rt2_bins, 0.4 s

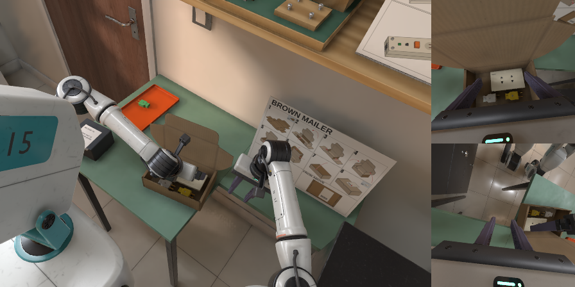R 512 -194 136, -5 20 -98, -22 95 21, 44. L 499 13 87, 51 13 -85, 25 -97 0, 122. Base. Camera 68 -341 955, 53 31 -79, 60 -80 9

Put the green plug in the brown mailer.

0 128 128 128 128 128 128 167 110 197 147 122 128 157 126 128 128 128
